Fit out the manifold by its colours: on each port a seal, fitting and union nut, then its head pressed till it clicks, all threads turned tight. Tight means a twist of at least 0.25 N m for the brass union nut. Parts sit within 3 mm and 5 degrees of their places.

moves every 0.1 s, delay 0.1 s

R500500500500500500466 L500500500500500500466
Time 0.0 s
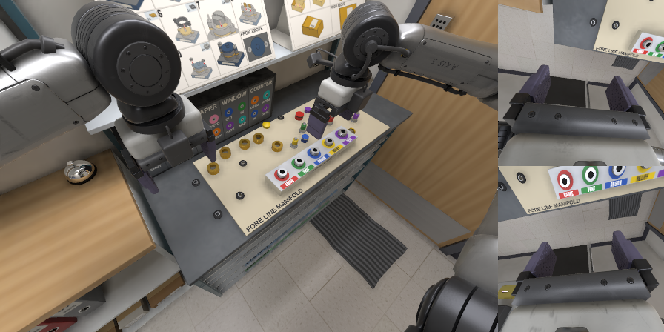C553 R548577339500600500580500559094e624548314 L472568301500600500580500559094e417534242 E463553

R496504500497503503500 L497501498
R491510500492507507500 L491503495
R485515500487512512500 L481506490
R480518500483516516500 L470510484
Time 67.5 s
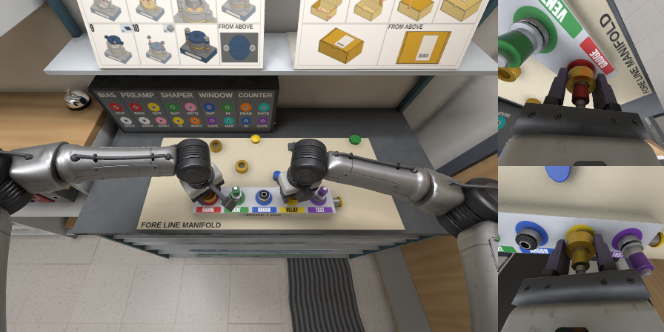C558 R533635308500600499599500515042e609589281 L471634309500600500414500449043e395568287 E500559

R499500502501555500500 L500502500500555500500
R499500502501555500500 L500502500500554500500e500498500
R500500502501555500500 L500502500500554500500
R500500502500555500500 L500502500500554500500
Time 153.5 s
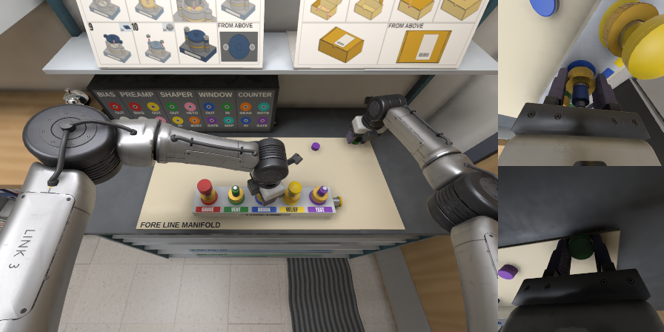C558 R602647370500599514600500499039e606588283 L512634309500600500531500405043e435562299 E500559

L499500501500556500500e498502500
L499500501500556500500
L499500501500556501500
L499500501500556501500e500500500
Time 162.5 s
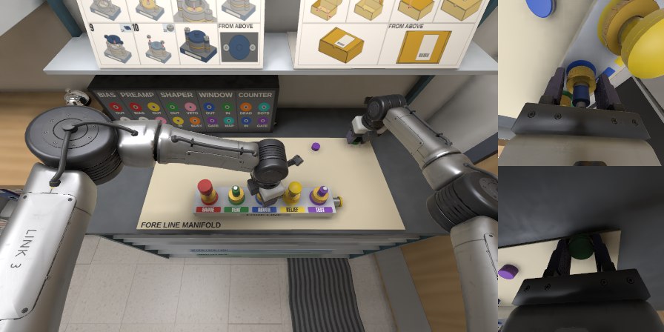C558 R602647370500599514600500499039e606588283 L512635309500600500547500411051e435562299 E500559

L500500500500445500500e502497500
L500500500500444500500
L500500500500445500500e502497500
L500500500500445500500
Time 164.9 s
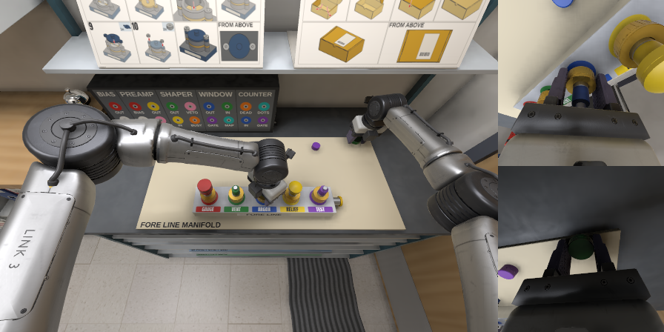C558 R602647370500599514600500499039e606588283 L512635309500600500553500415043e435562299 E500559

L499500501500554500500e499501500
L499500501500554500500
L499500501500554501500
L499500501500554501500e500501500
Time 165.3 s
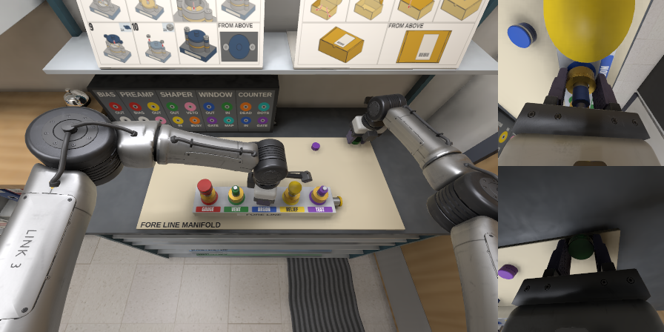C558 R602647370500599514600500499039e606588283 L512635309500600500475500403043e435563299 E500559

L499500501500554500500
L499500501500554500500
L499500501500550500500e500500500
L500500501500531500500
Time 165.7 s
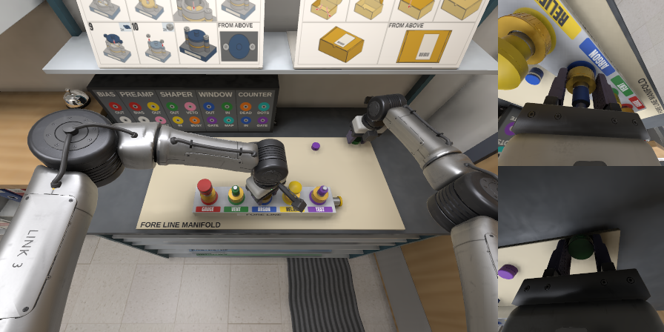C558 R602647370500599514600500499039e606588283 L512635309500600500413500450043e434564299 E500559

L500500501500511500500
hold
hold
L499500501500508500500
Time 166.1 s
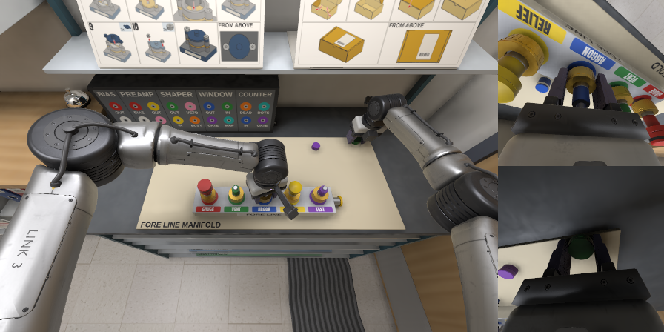C558 R602647370500599514600500499039e606588283 L512635309500600500406500467043e435564299 E500559

L500500501500517500500
L500500501500520500500
L500500501500520500500
L500500500500520500500
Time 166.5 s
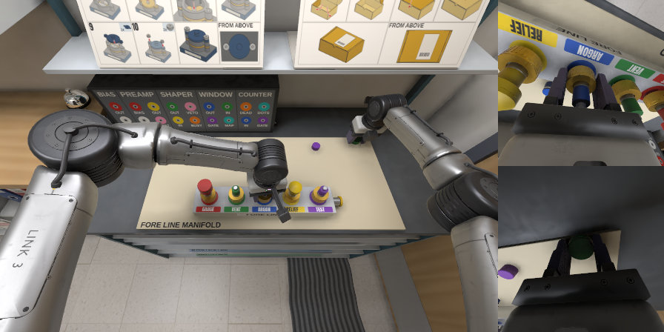C558 R602647370500599514600500499039e606588283 L512635309500600500401500489044e435564299 E500559

L500500499500519500500
L500500499500515500500e502496500
L500500499500511500500
L500500500500508500500
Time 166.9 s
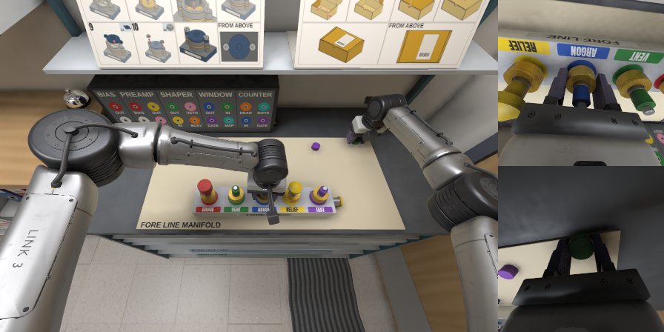C558 R602647370500599514600500499039e606588283 L512635309500600500401500512044e435564299 E500559

L500500500500508500500
L500500500500508500500
L500500500500507500500
L499500500500507500500
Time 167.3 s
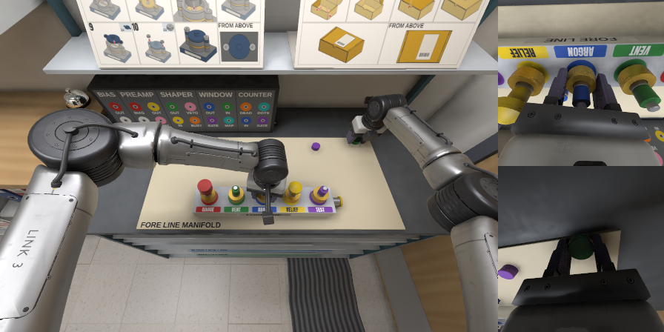C558 R602647370500599514600500499039e606588283 L512635309500600500403500522044e435564299 E500559

L499500500500507500500
L499500500500507500500
L500500500500507500500
L499500500500508500500
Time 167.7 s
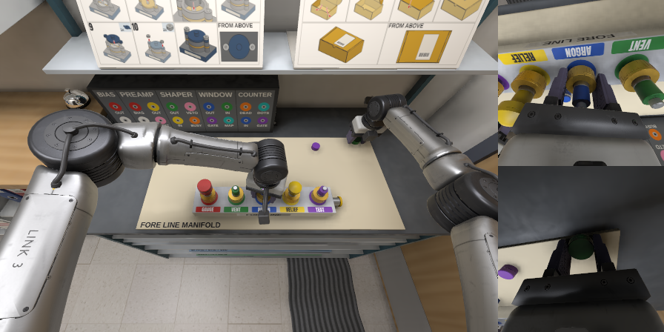C558 R602647370500599514600500499039e606588283 L512635309500600500405500531043e434564299 E500559

L499500500500499500500
hold
hold
hold
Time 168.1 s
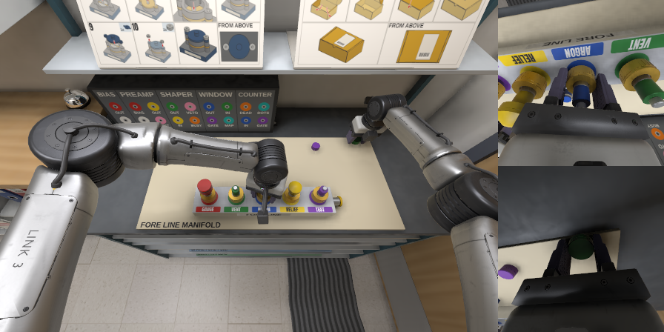C558 R602647370500599514600500499039e606588283 L512635309500600500405500532043e434564299 E500559

hold
L499500500500507500500
L499500500500513500513
L499500500500512500500
hold
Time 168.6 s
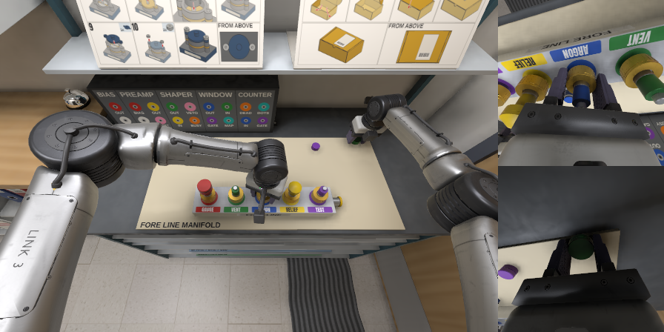C558 R602647370500599514600500499039e606588283 L512635309500600500409500541044e434565299 E500559

hold
hold
L501500500
R500499500
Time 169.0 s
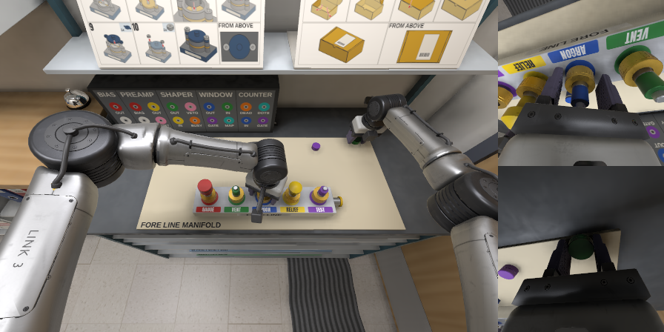C558 R602647370500599514600500499039e606588283 L512635309500600500410500544056e434565299 E500559

R500493500
R498485499501500500500
R492475496503500500500
R483468491504500500500
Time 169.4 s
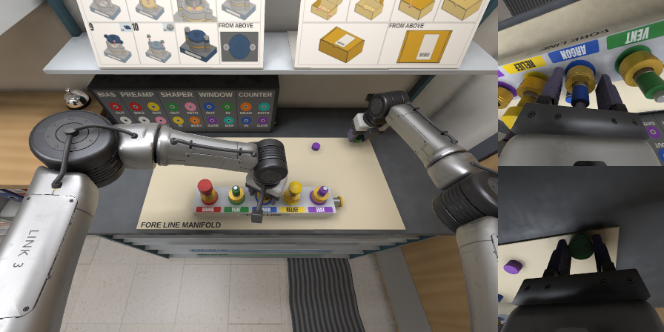C558 R601643370500599515600500499039e608587283 L512635309500600500410500544056e434565299 E500559

R471470483 L500499500
R461476478499500500500 L500497500500499500500
R456484475497500500500e506493497 L499493500500493500500
R454488474496500501500e502493500 L499488500500485500500
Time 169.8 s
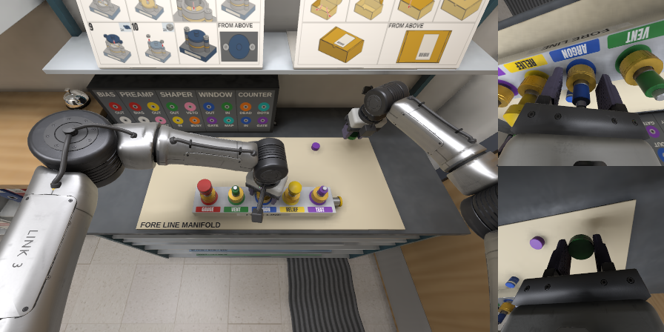C558 R588631362501598517600500499039e616583278 L512634309500600500409500542056e434565299 E500559

R454490473 L498478501500472500500e498485499
R453492473498500500500 L495470502500459500500e493477497
R453492474 L487467505500451500500e488477496
R452493474 L478470507500447500485e479478494
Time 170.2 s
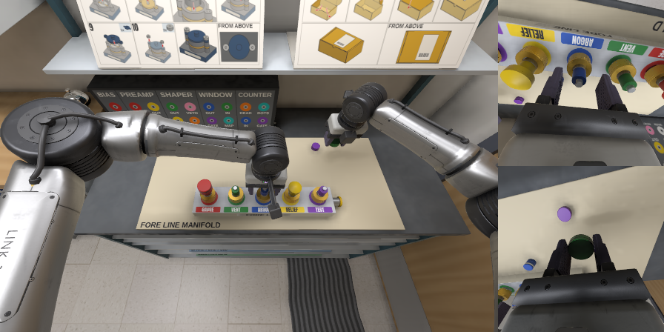C558 R568626351501599515600500499039e616580278 L510624310500600500400500495056e432558298 E500559

R452491475 L470475510500446500500e474481493
R453492475 L465483512499446500500e470484491
R454492475 L463490512499446500500e469488490
R454492474 L462494513500446500500e471491490
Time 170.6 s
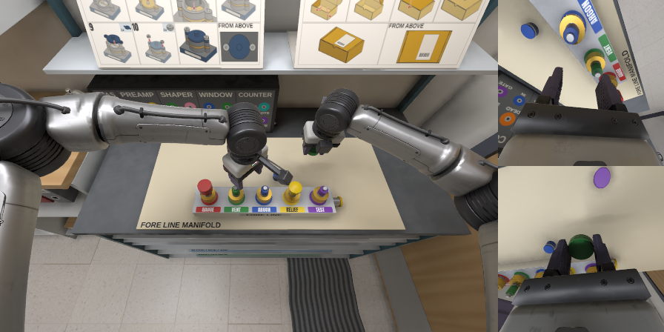C558 R548623340500599514600500499039e612580281 L497614314500600500434500425055e421550295 E500559

R454492474 L461497513500446501500e470493489
R454492474 L460499513500445501500e472495489
R454492474 L461501513500445500500e473496488
R454491474 L461502513500446500500e473496487
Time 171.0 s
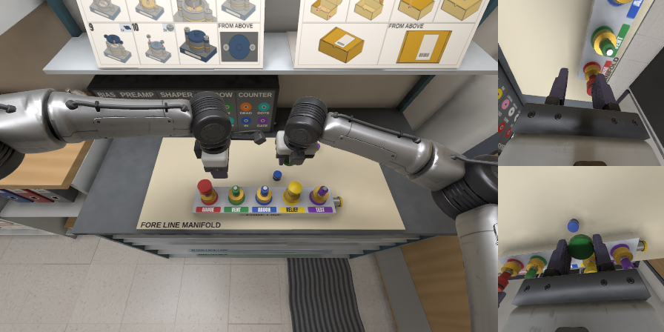C558 R528619329500599514600500499039e603579287 L480613320500600500511500401041e408547291 E500559

R454491474 L461504513500446500500e476498488
R454492475 L462506513500446500500e478498488
R454493475 L463511512500446500500
R456495475 L467516511500448500500
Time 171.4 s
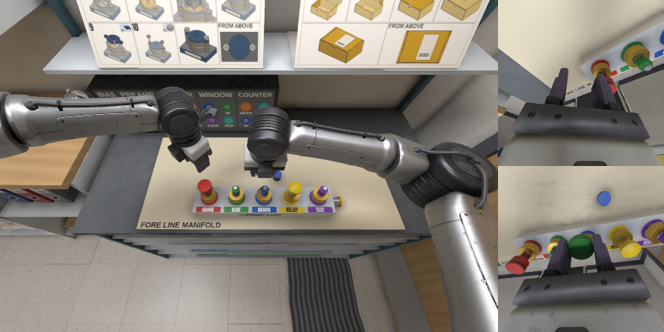C558 R510616319500599514600500499039e589578293 L465615325500600500573500432041e398546285 E500559

R463497479 L476520508500456500500
R473500484 L485520505500466501500e496506499
R484502491 L494515503500479500500e501501501
R492503495 L499509501500491500500e501502501
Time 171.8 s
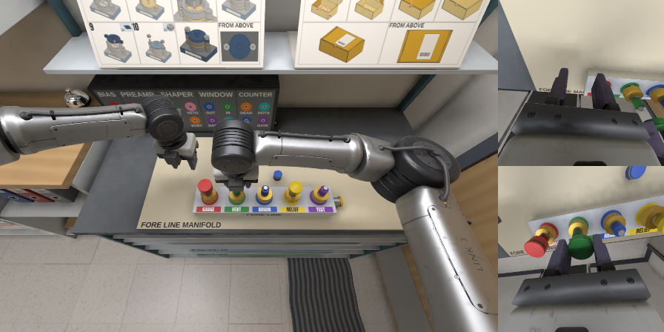C558 R493614310500599514600500499039e575578297 L454623329500600500600500495041e393549283 E500559

L500504500
R499501500 L500501500500500500500
L500500500
R500500500
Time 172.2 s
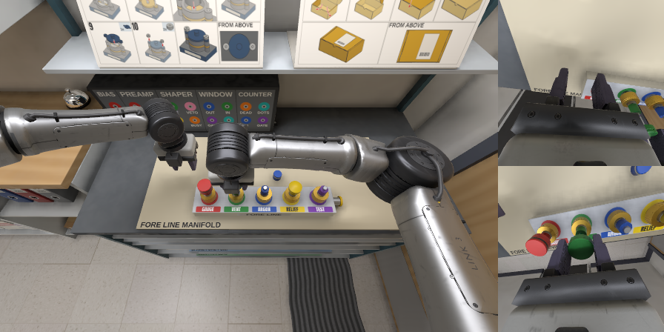C558 R492615309500599514600500499039e573579297 L454625329500600500600500499041e393549283 E500559

hold
hold
hold
R500507501
R500513501
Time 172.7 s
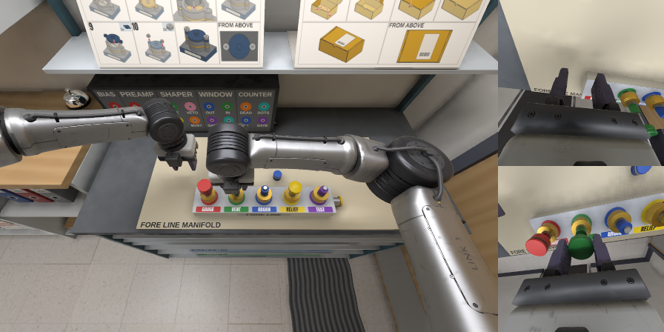C558 R492615309500599514600500499039e573579297 L454625329500600500600500499041e393549283 E500559

R500515500
R500512500
R500509500
R500507500
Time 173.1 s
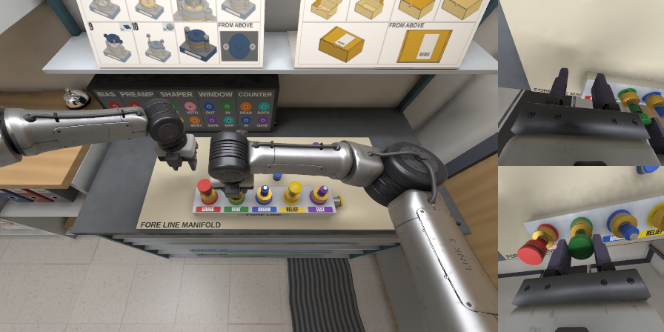C558 R492621309500599514600500499039e573582296 L454625329500600500600500499041e393549283 E500559

R500509499
R500510499
R500512499
R500515498
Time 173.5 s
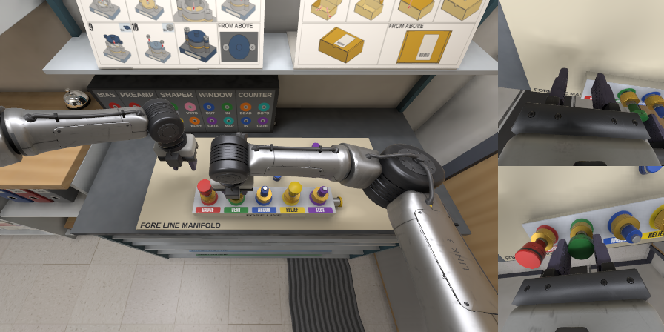C558 R492623309500599514600500499039e573584296 L454625329500600500600500499041e393549283 E500559

R500516498
R500514498
R500507498
R500503498499500500514
R500500499
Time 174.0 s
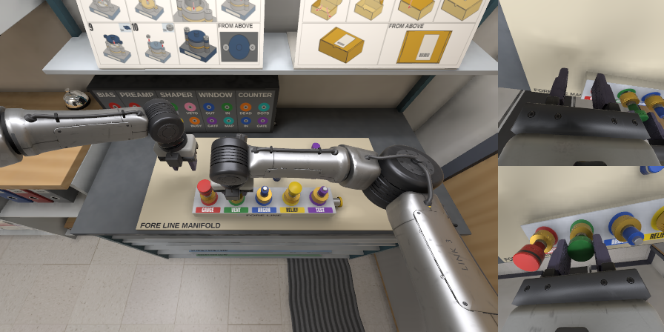C558 R492624309500599515600500499039e573584296 L454625329500600500600500499041e393550283 E500559

R500498499
hold
hold
hold
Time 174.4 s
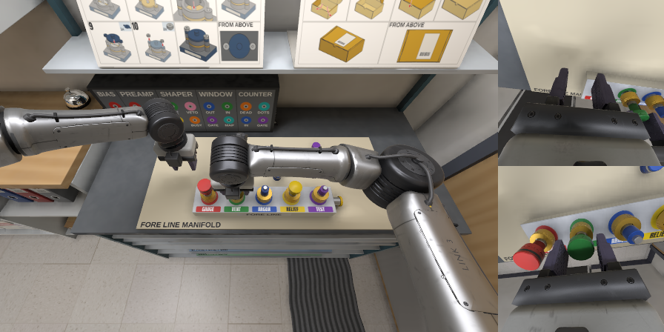C558 R492623309500599514600500499053e573584296 L454625329500600500600500499041e393549283 E500559

hold
hold
hold
R500493500
R503486501
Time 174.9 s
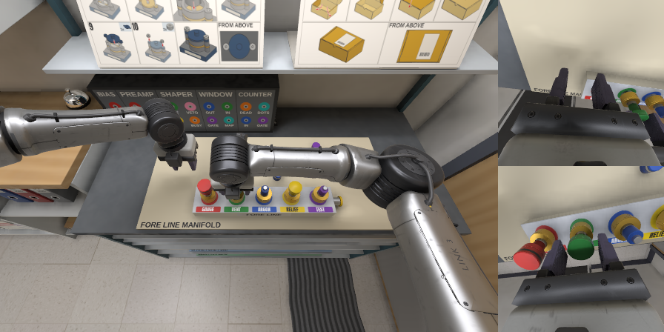C558 R492623309500599514600500499053e573584296 L454625329500600500600500499041e393549283 E500559

R512481507499500500500e511486500
R524480516499500500489 L502500500
R534488524498500500500 L508501500
R540499529 L516503500500501500500
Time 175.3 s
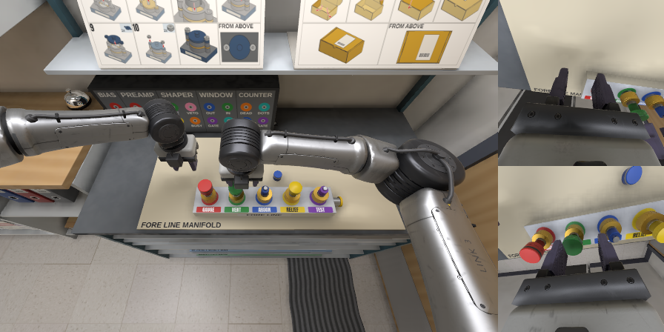C558 R499616314500599513600500499053e578580296 L454625329500600500600500499041e393550284 E500559

R542508530498500500500 L530504500500502500500
R542511531498500500500 L543506500500504500500
R541512531497500500500 L552507500500506500500e541504520
R540513531 L554508500500506500500e545504519
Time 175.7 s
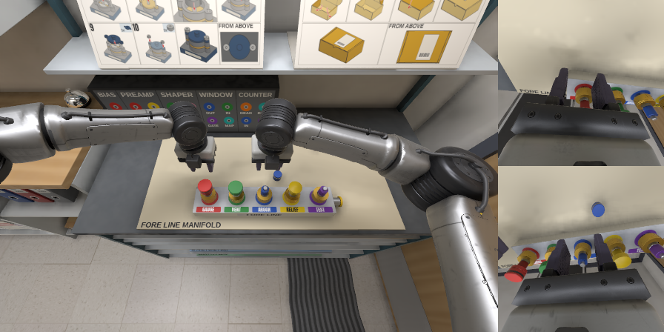C558 R517619327500600509600501499042e591580292 L469627329500600500600500495041e402551289 E500559

R540514531498500500500 L555507500500506500500e546507517
R540514530497500500500 L555507500500507500500e546508514
R541513530 L555508500500507500500e548510512
R540512530498500499500 L555508500501507500500e548511509
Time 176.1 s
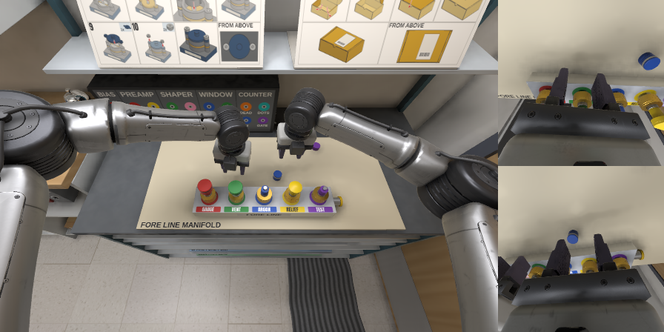C558 R534624340499600505600501499042e599582288 L493630329500600499599500485041e422553296 E500559

R540513530498500499500 L554509500500507499500e548511506
R539515530498500500500 L552510500500506499500
R539518530498500500500 L544511500500504500500
R536520528 L535510500501503500500
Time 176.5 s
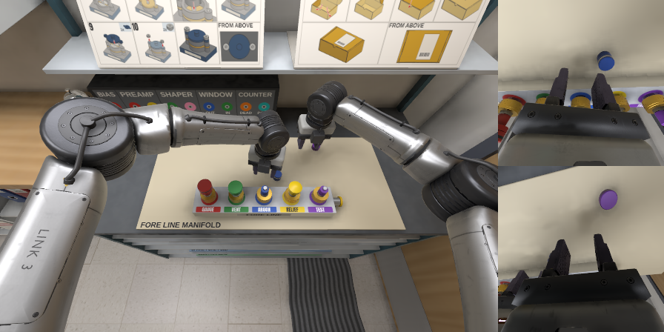C558 R552630353500600501600500499042e601583287 L516634329500600499597500475041e443559299 E500559

R527520521 L521508500
R517519515500500500500e493503503 L509506500
R508515508 L502504500500500500500
R503508504
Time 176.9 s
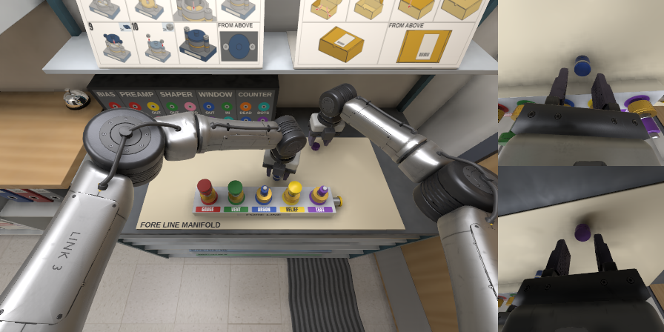C558 R563639361500600500600500499042e599585288 L524638329500600500596500474041e453563299 E500559

R501504500
hold
hold
hold
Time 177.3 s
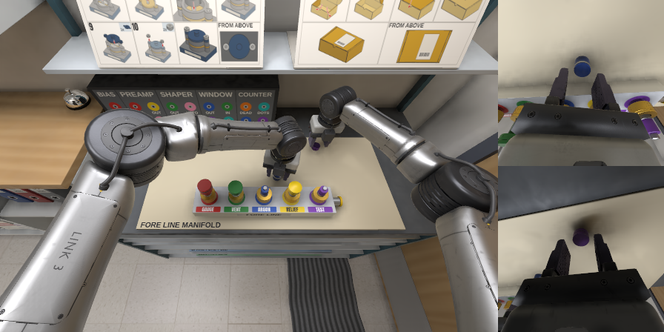C558 R563640361500600500600500499042e598586288 L524638329500600500596500474041e453564298 E500559

hold
R500507500 L500504500
R500514500 L500509500
R500516500 L500516499
R499513500500500500460 L501519499
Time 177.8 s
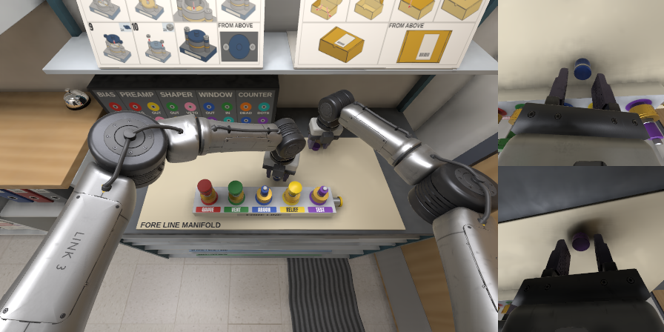C558 R563644362500600500600500499042e598588288 L524640329500600500596500474041e454565299 E500559

R499508500500500500460 L501516499
R500504500500500500460 L500510500500501500460
L500506500
R500501500500500500468 L500504500500500500500
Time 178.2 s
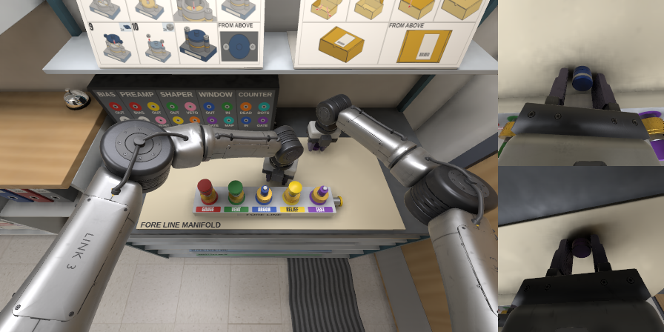C558 R563647362500600500600500499029e597590288 L524646329500600500596500473041e455569298 E500559

hold
hold
hold
hold
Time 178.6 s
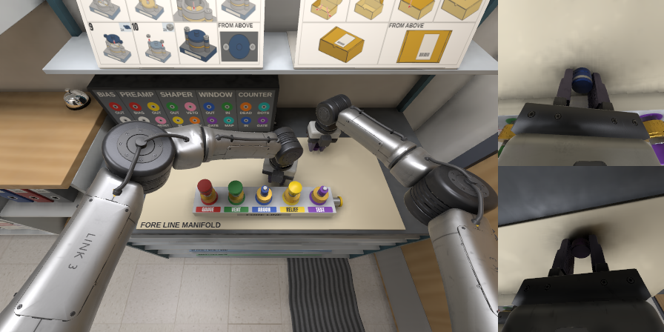C558 R563647362500600500600500499028e597590288 L524647328500600500596500473027e455570298 E500559

L500500500
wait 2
R500494500 L500493500e500492500
R500487498 L500485500500499500500
R498478488 L499471498500497500500
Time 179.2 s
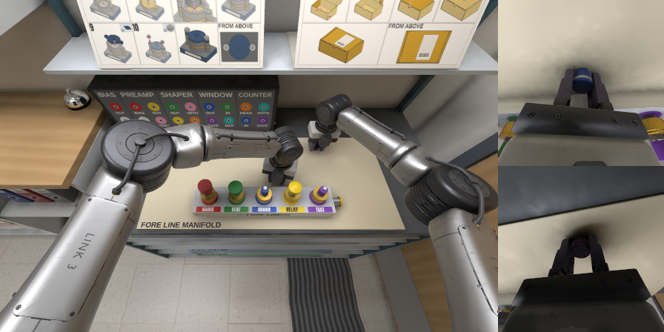C558 R563646361500600500600500499028e597590288 L524646328500600500596500473027e455570299 E500559

R496473475 L497461494500494500500
R494471464 L492454486500491500500e484465499
R492473458 L487456478500489500500e479462497
R491474455 L482461470499489500500e474464495
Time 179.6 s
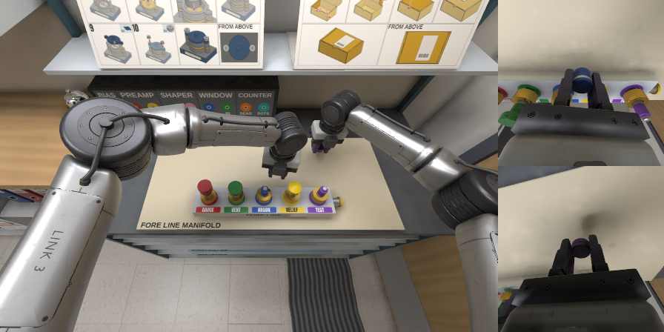C558 R561635350500600501600500499028e606585284 L522629324500600501599500484027e450558298 E500559

R491475454 L480468465499490500500e473468494
R492476453 L481477467499492500500e476475494
R492477454 L485486473499494500500
R492478454 L490495483
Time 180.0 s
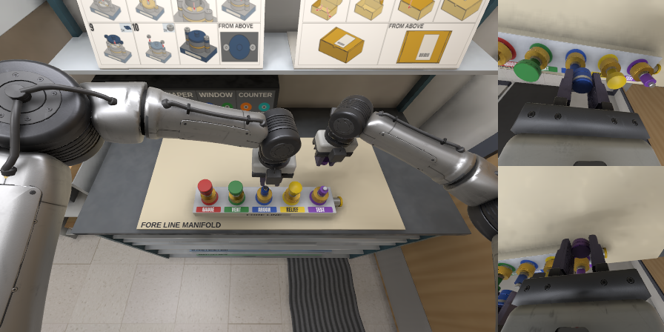C558 R557624330500600501600500499028e618582277 L514616311500600500600500497027e439544296 E500559

R492479456e514491489 L495501491
R493484462e510491492
R495490470e507494494
R497496481
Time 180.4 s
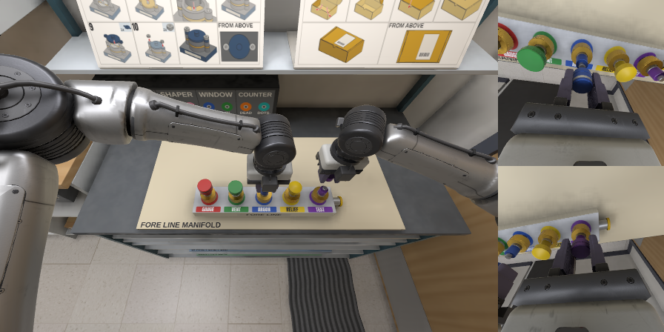C558 R554616313500600501600500499028e624578272 L512616307500600500600500498027e436542295 E500559

R498500490
hold
R499500499
hold
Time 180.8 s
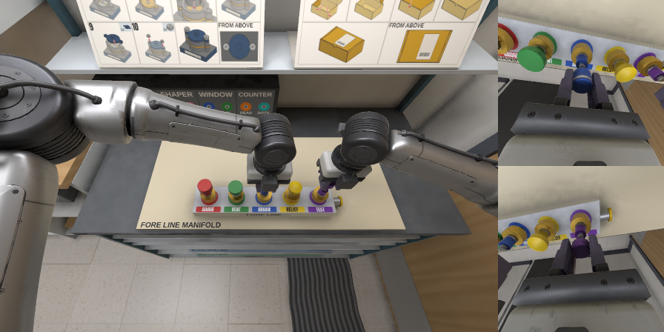C558 R553616309500600500600500499028e625578270 L512616307500600500600500498027e436542295 E500559

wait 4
R500507500 L500506499
R500513499 L500513498
R500514499 L500514498
R500511499 L500511499
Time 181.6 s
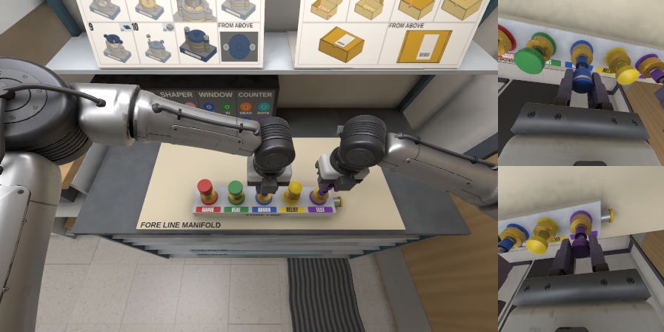C558 R553619308500600500600500499028e625579270 L512618307500600500600500498027e436543296 E500559

R500509500 L500509500
R500508500 L500508500
R500508500 L500508500
R500509500 L500509499
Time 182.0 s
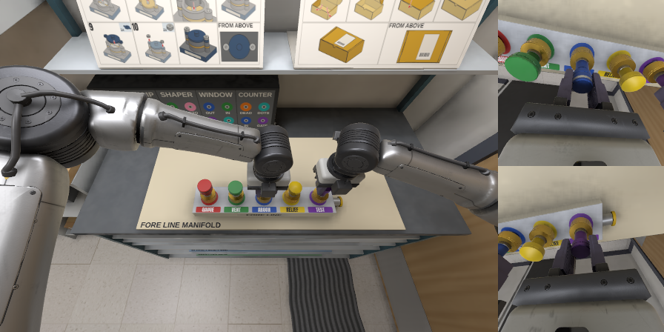C558 R553623308500600500600500499028e625581270 L512623307500600500600500498027e436546296 E500559

R500512499 L500512499500499500500
R500515498 L500515498e504504501
R500515498 Le504505501
hold
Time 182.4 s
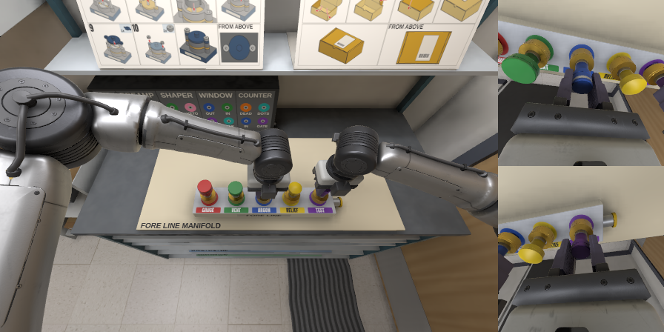C558 R553624308500600501600500500028e625582269 L512624307500600501600500500027e437546296 E500559

R500509499 L499509498
R500504499499500500514 L499505498499501500514
R500501499 L500502498
R500499499 L500500499
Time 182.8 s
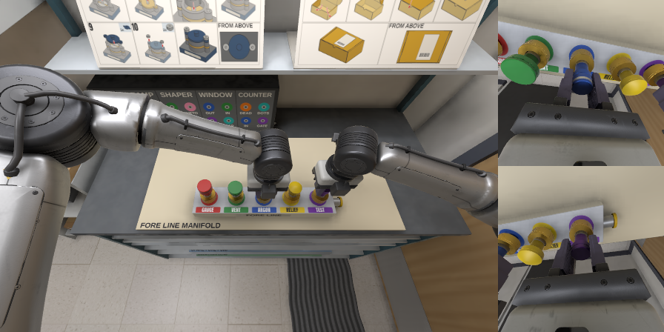C558 R553624308500600501600500500028e625582270 L512624307500600501600500499027e437545296 E500559

L500499499
R500498500
hold
hold
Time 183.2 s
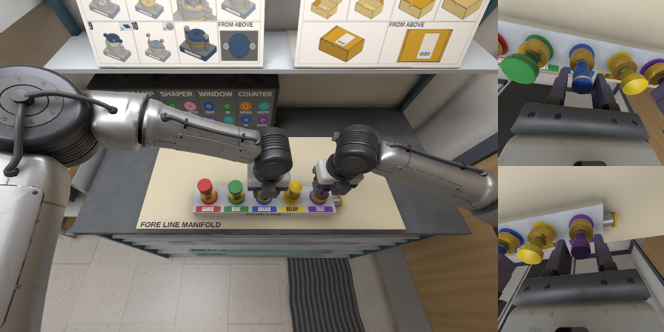C558 R553624308500600500600500500042e625582270 L512623307500600500600500499041e437545296 E500559

hold
hold
hold
R501492500 L500494500
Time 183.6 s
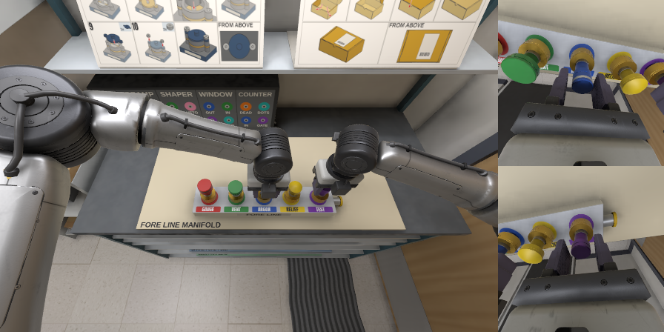C558 R553624308500600500600500500042e625582270 L512623307500600500600500499041e437545296 E500559

R503482499 L499485500
R512470494 L497472500
R523463488500500500528 L493461500
R530466483 L484457498e479473489
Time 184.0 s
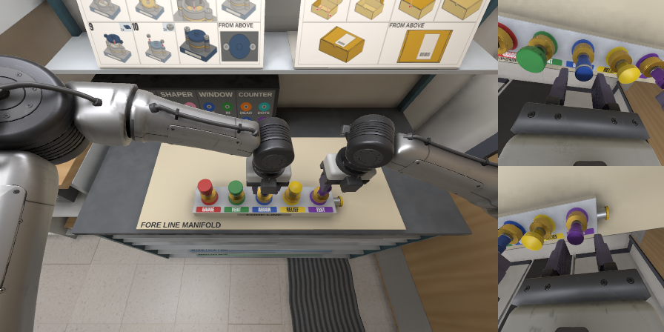C558 R556614306500600500600500500042e627578268 L511614307500600500600500499041e435542295 E500559

R531476482 L474459497500500501529
R521490488 L462469497
R511500494 L453480496
R503503498 L449491496
